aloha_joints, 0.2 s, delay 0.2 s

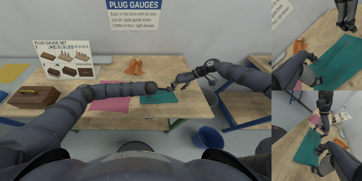R joints 83 64 -100 89 125 -58 -75, 504 -295 986, 1 1 -100, 9 100 1, 38, tips 15 20 124, 24 73 125, 6 73 125, -10 40 66, -22 39 60. L joints 61 6 -86 95 25 -88 83, 493 -96 944, 0 0 -100, -100 8 0, 50, tips 15 -15 124, 23 -81 126, 6 -78 125, -10 -40 66, -21 -39 60. Torso joints 792. Base. Head 0 54. Camera 123 0 1493, 58 0 -81, 0 -100 0
[1.067, 0.098, -1.508, 1.655, 0.434, -1.536, 1.448, 0.52, 0.015, -0.015, 0.124, 0.023, -0.081, 0.126, 0.006, -0.078, 0.125, -0.010, -0.040, 0.066, -0.021, -0.039, 0.060, 1.448, 1.112, -1.744, 1.547, 2.180, -1.020, -1.317, 0.39, 0.015, 0.020, 0.124, 0.024, 0.073, 0.125, 0.006, 0.073, 0.125, -0.010, 0.040, 0.066, -0.022, 0.039, 0.060, 0.792, 0.000, 0.000, 0.000, 0.002, 0.949]

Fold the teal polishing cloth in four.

[1.065, 0.083, -1.507, 1.643, 0.430, -1.544, 1.455, 0.40, 0.015, -0.020, 0.124, 0.023, -0.076, 0.125, 0.006, -0.075, 0.125, -0.010, -0.040, 0.065, -0.021, -0.039, 0.059, 1.442, 1.085, -1.726, 1.505, 2.195, -1.115, -1.417, 0.38, 0.015, 0.022, 0.124, 0.024, 0.072, 0.125, 0.006, 0.073, 0.125, -0.010, 0.040, 0.066, -0.021, 0.039, 0.060, 0.792, 0.000, 0.000, 0.000, 0.001, 0.949]
